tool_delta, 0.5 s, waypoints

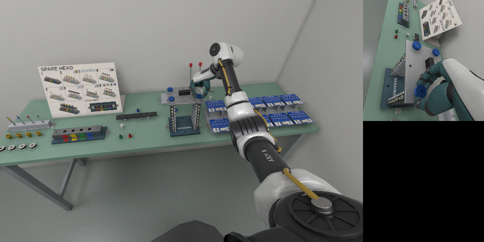R 84 469 630, 0 100 0, -94 0 33, 21, tips 14 28 124, 24 63 126, 6 64 126, -10 40 65, -21 39 58. Base. Head -28 45. Camera 713, 0 71 70, 100 0 0

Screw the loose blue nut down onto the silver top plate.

R500499500500500612484t503514497i499491497m500492496r500500495l501501496 B500500500
